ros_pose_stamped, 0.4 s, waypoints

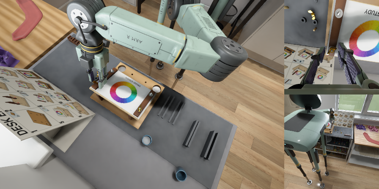R 693 -101 916, 26 1 -96, -19 98 -4, 37. Base. Camera 807 169 1375, -34 -18 -92, -57 82 5
pose: {position: {x: 0.6934, y: -0.1008, z: 0.9157}, orientation: {x: -0.098, y: 0.986, z: -0.007, w: 0.132}}
gripper: {position: 0.0368}
base: {forward: 0.0000, left: 0.0000, turn_left: 0.000}

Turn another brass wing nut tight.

pose: {position: {x: 0.6930, y: -0.1007, z: 0.9159}, orientation: {x: -0.499, y: 0.857, z: -0.060, w: 0.116}}
